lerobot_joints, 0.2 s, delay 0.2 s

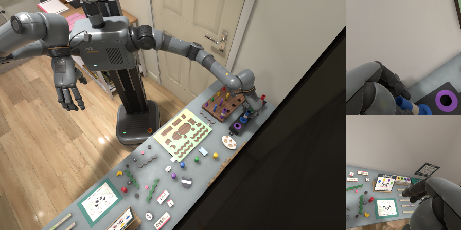R joints 109 52 -58 91 -97 100 -118, 499 2 461, 0 0 -100, 100 0 0, 96, tips 17 -13 122, 29 106 123, 6 107 125, -18 107 121. L joints -8 65 23 80 49 -67 24, 437 744 114, -3 -2 -100, -73 -68 4, 16, tips 16 -30 123, 25 -62 125, 6 -62 125, -13 -41 62. Torso joints 628. Base. Camera 935 311 967, -53 2 -85, 8 100 -3
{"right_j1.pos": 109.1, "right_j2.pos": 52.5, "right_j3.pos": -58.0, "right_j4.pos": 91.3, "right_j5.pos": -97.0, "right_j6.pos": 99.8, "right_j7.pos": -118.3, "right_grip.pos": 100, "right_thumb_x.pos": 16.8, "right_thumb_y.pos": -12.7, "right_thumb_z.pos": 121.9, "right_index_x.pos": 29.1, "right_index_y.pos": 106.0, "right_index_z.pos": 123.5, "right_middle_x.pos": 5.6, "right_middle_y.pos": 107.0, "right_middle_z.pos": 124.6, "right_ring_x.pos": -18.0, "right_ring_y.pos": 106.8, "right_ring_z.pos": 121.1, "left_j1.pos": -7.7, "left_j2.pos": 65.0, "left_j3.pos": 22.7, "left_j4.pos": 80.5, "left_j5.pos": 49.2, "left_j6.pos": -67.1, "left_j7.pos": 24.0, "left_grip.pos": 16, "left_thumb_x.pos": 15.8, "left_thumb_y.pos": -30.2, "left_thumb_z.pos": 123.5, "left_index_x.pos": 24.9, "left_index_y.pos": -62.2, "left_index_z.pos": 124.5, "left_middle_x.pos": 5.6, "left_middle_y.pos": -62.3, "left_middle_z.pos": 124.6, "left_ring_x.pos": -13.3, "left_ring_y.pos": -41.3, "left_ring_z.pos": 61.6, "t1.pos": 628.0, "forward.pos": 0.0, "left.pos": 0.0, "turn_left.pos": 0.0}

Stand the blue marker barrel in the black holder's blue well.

{"right_j1.pos": 109.0, "right_j2.pos": 52.5, "right_j3.pos": -58.0, "right_j4.pos": 91.4, "right_j5.pos": -97.1, "right_j6.pos": 99.7, "right_j7.pos": -118.3, "right_grip.pos": 100, "right_thumb_x.pos": 16.8, "right_thumb_y.pos": -12.7, "right_thumb_z.pos": 121.9, "right_index_x.pos": 29.1, "right_index_y.pos": 105.9, "right_index_z.pos": 123.5, "right_middle_x.pos": 5.6, "right_middle_y.pos": 107.0, "right_middle_z.pos": 124.6, "right_ring_x.pos": -18.0, "right_ring_y.pos": 106.8, "right_ring_z.pos": 121.1, "left_j1.pos": -6.7, "left_j2.pos": 66.5, "left_j3.pos": 20.9, "left_j4.pos": 78.7, "left_j5.pos": 50.9, "left_j6.pos": -67.1, "left_j7.pos": 24.0, "left_grip.pos": 1, "left_thumb_x.pos": 15.9, "left_thumb_y.pos": -33.4, "left_thumb_z.pos": 122.7, "left_index_x.pos": 24.9, "left_index_y.pos": -60.3, "left_index_z.pos": 124.0, "left_middle_x.pos": 5.6, "left_middle_y.pos": -60.9, "left_middle_z.pos": 124.1, "left_ring_x.pos": -13.2, "left_ring_y.pos": -41.4, "left_ring_z.pos": 61.6, "t1.pos": 628.9, "forward.pos": 0.2, "left.pos": 0.0, "turn_left.pos": 0.0}
